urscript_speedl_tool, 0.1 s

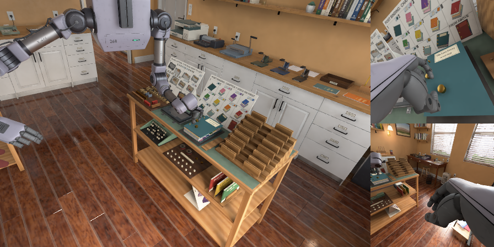R -528 559 649, 33 85 41, 90 -15 -41, 14, tips 15 32 125, 22 62 125, 5 61 126, -11 40 66, -27 37 60. L 137 773 1163, 0 100 0, -47 0 -88, 17, tips 15 -24 108, 23 -69 110, 5 -44 74, -11 -40 66, -27 -37 60. Base. Camera 867, 5 56 82, 100 -8 0

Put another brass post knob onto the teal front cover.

speedl(in_tool([0.000, 0.000, 0.000, 0.00, 0.00, 0.00]), a=5) # right
rq_move(218) # right
set_thumb([0.000, 0.000, 0.000]) # right
set_index([0.000, 0.000, 0.000]) # right
set_middle([0.000, 0.000, 0.000]) # right
set_ring([0.000, 0.000, 0.000]) # right
set_little([0.000, 0.000, 0.000]) # right
speedl(in_tool([0.014, -0.012, 0.085, 0.02, 0.04, -0.04]), a=5) # left
rq_move(208) # left
set_thumb([0.000, 0.000, 0.000]) # left
set_index([0.000, 0.000, 0.000]) # left
set_middle([0.000, 0.000, 0.000]) # left
set_ring([0.000, 0.000, 0.000]) # left
set_little([0.000, 0.000, 0.000]) # left
set_base([0.000, 0.000, 0.00])
